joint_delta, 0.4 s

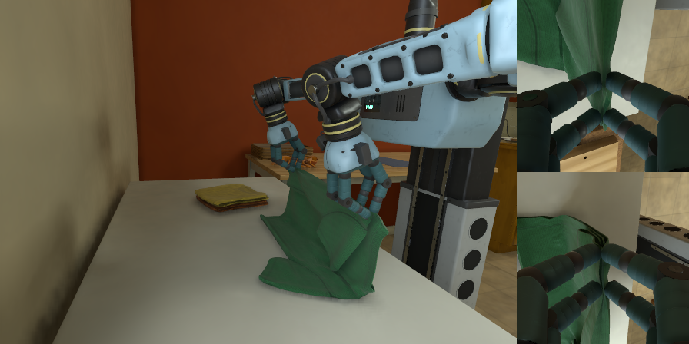R joints 80 63 -89 133 102 -95 -108, 264 -189 165, -38 0 -93, -93 1 38, 0, tips 19 -9 129, 19 7 128, -19 9 129, -19 -8 129. L joints 92 57 -101 128 106 -90 70, 288 175 165, -37 1 -93, -93 0 37, 0, tips 19 9 129, 19 -7 129, -19 -8 129, -19 8 129. Torso joints 705. Base. Camera 611 589 325, -29 -93 -21, -96 29 4

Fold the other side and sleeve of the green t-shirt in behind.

R510469485434496500464500t500523486i500467474m500465474r500534474 L505474484438505507459500t500476485i500535474m500535474r500465473 B500500500
